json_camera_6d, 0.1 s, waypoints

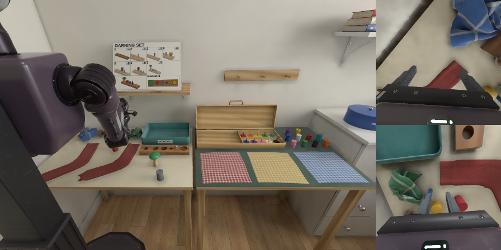R -414 52 1157, 2 88 48, -3 48 -88, 36. L -735 84 1126, 2 88 48, 75 -33 57, 110. Base. Camera 1482, -2 -88 -48
{"right": {"position": [-0.414, 0.052, 1.157], "rotation": [0.999, -0.004, -0.035, -0.029, 0.478, -0.878], "gripper": 0.036}, "left": {"position": [-0.735, 0.084, 1.126], "rotation": [-0.656, -0.348, 0.670, 0.755, -0.330, 0.567], "gripper": 0.110}, "base": [0.000, 0.000, 0.000]}

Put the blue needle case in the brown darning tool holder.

{"right": {"position": [-0.418, 0.048, 1.165], "rotation": [1.000, -0.011, -0.028, -0.019, 0.479, -0.878], "gripper": 0.039}, "left": {"position": [-0.735, 0.084, 1.126], "rotation": [-0.656, -0.348, 0.670, 0.755, -0.330, 0.567], "gripper": 0.110}, "base": [0.000, 0.000, 0.000]}
